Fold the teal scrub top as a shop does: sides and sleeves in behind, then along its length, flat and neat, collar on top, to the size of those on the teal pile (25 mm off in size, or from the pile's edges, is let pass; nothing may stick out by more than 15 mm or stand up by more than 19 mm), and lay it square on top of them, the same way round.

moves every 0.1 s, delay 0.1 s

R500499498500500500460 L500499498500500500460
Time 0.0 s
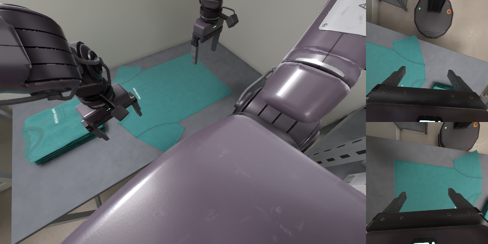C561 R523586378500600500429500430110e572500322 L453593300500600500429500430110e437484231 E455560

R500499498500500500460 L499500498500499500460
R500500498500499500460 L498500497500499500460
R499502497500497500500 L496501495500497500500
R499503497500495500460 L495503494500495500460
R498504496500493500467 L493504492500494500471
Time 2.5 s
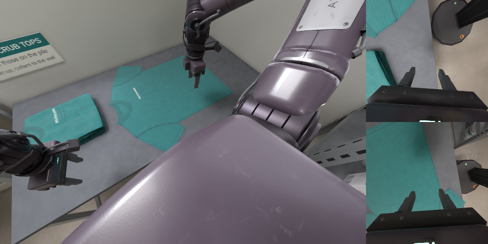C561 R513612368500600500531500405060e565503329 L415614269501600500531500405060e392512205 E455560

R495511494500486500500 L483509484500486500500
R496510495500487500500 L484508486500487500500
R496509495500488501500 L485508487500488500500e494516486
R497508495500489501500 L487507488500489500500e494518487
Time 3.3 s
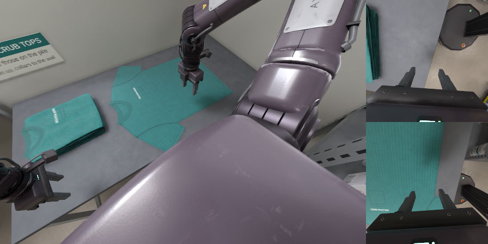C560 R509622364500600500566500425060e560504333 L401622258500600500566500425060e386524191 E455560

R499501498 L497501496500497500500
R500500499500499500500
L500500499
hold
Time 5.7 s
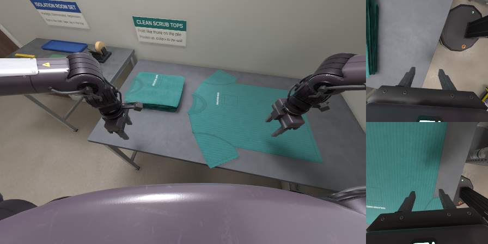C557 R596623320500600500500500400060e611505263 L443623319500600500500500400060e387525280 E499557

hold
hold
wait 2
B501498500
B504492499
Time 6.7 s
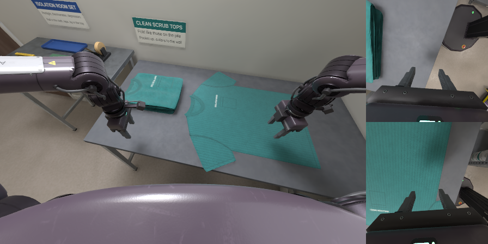C557 R598623319501600500499500400060e611505262 L445624320500600500499500400060e387525282 E500557

B524449496
B526444496
B527442495
B527441495
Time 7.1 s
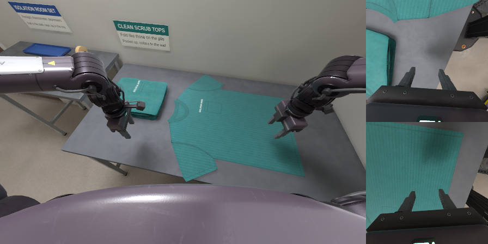C557 R597623319500600500499500400060e611505262 L444624320500600500499500400060e387525282 E500557

B527442495
B526445496
B523450496
B520457497
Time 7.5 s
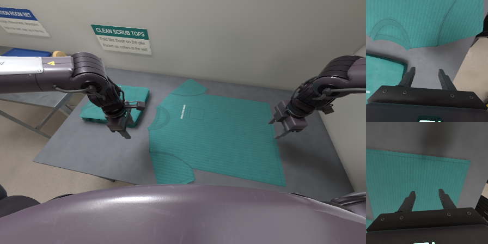C557 R596624319500600500499500400060e607505260 L443623320499600500499500400060e383525280 E500557

B517465497
L497500498 B513473498
B508483499
B503493500
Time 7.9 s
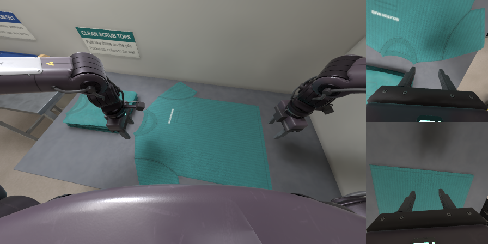C557 R596624319500600500499500400060e609505261 L443623319499600500499500400060e385525280 E500557

hold
hold
hold
hold
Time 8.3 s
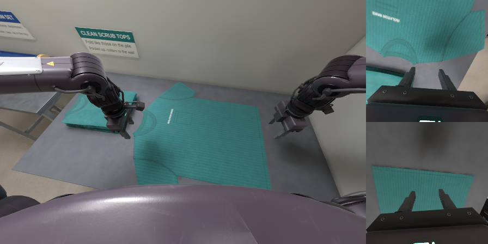C557 R597623319500600500499500400060e612505262 L444624320500600500499500400060e387526282 E500557

hold
hold
hold
hold
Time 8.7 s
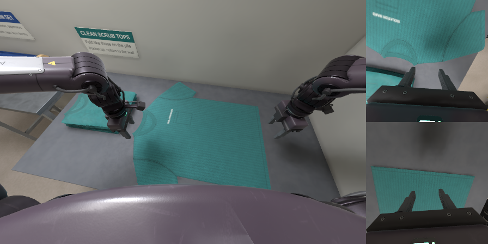C557 R597624319500600500499500400060e611505262 L444624320500600500499500400060e387525282 E500557

hold
hold
R500504499e499505503 L500504499e501504502
R500511499e499512503 L500511499e501512502
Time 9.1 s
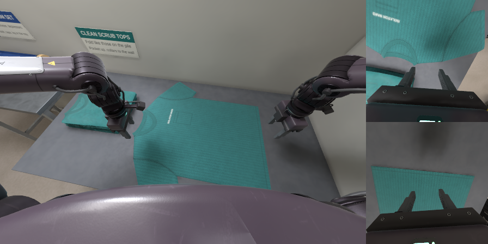C557 R597624319500600500499500400060e611505262 L444624320500600500499500400060e387525282 E500557

R500518499e499519503 L500519499e501519502
R499523499e500523504 L499524499e501522502
R499524499e500523504 L499524499e501522502
R500522499e500522504 L500522499e501522502
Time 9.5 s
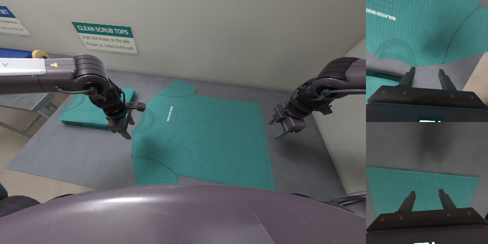C557 R597625319500600500499500400060e611504263 L444625320500600500499500400060e387525282 E500557

R500519499e499520502 L500519499e501520502
R500518499e499520502 L500518499e501519501
R499514498e499518500 L500515499e501518500
R499507499e498512499 L499508499e501512499
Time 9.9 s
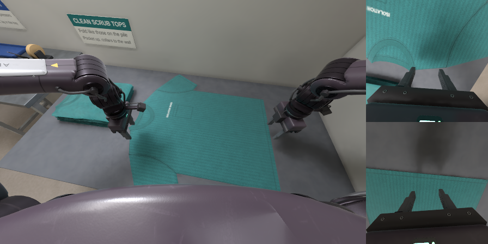C557 R597625319500600500499500400060e611504263 L444625320500600500499500400060e387525282 E500557

R500501499 L499501499
hold
hold
hold
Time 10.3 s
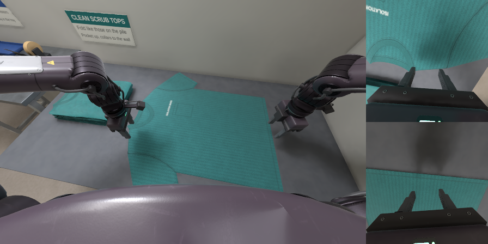C557 R597623319500600500499500400060e611505262 L444623320500600500499500400060e387525282 E500557

R499500494500501500500 L500502499500501500500
R498500487 L499504498500502500500
R498501479500502500500 L499507497500503500500
R498502472500504500500 L499509496500504500500
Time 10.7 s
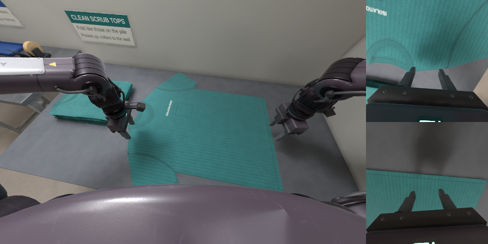C557 R596624315500600500498500400060e612505260 L444625320500600500497500400060e387525282 E500557

R498506467500505500500 L499512496500505500500
R497509466500505500500 L499514496500506500500e500511505
R497512467500506500500 L499516497500507500500e497516504
R498515470500506500500 L499516498500507500500
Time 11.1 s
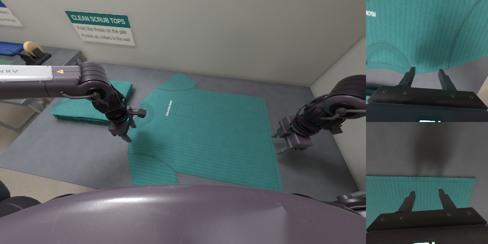C557 R595627302500600500490500400060e615506251 L443630319500600500489500401060e387528284 E500557

R498516474500506500500e504505496 L499515498500506500500
R499517479500506500500 L500514498500504500500e499512504
R499518483 L500513498
R499518488 L499512498
